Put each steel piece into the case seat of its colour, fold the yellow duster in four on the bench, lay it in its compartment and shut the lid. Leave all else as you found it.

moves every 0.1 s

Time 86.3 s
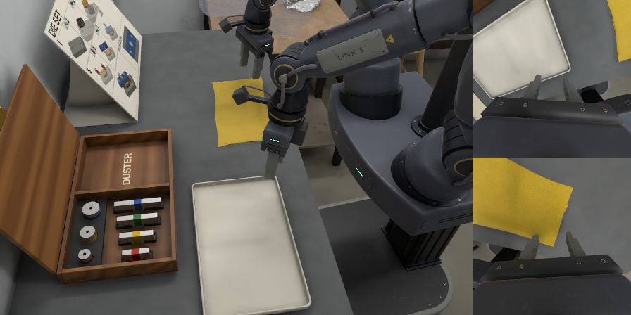C545 R510671501492600502454494588054e566556516 L519660398491599493533509594044e582556375

R492503500497516497500 L497497474503482497500
R492502500497516496500 L497497475504482497500
R492502500497516497500 L498498474504482497500
R492502500497516497500 L498498474503482498500
R493502500498514497500 L498498477503484498500
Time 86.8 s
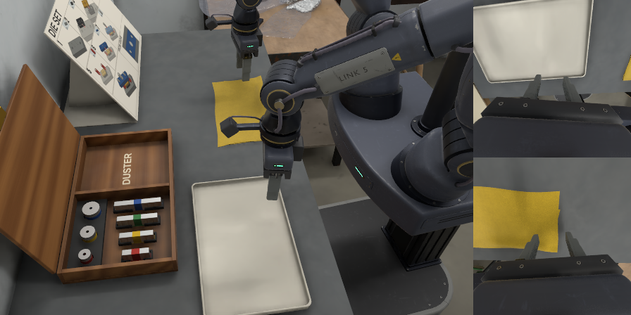C545 R506673501498600498481501598054e560557515 L517659385498600498501502600044e582556371

R494501500498511498500 L498498482502487498500
R497500499499507499500 L499498488501492498500
R500500500
hold
hold
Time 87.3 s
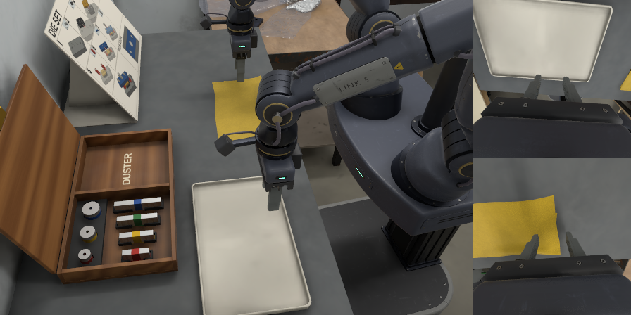C545 R504673501500600497492503600054e557558515 L516658380500600500488500599044e581557369

R499511498
R497521496
R497521497
R499512498500500500489
R501505497
